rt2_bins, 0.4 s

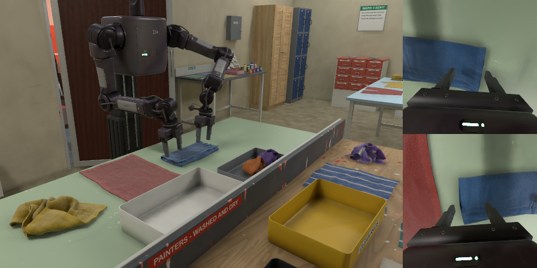R 389 -122 57, 0 12 -99, 1 99 12, 72. L 389 96 54, -1 -12 -99, 0 99 -12, 72. Base. Camera 1298 -1048 562, -60 74 -31, 78 63 0

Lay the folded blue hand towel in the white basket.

0 132 130 116 128 128 128 89 132 129 116 128 128 128 88 128 128 128
